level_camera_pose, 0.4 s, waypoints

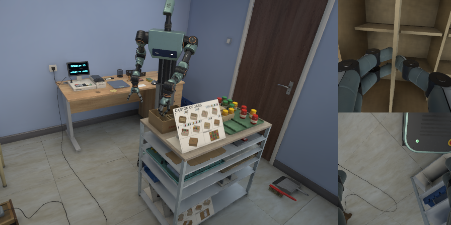R -274 949 2131, 1 100 0, 100 -1 -9, 126, tips 0 -75 146, 12 74 147, -12 74 147. L 26 788 1539, -9 100 -4, 82 10 56, 0, tips 0 7 145, 12 -8 146, -12 -8 146. Base. Camera 1751, 4 45 89, 100 -9 0
R431737783501600500600499491126t500500500i500500500m500500500 L506697635491600496582510556000t500500500i500500500m500500500 B500500500

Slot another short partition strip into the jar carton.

R432737783 L507705635491599495582510557000t500475485i500520489m500519491
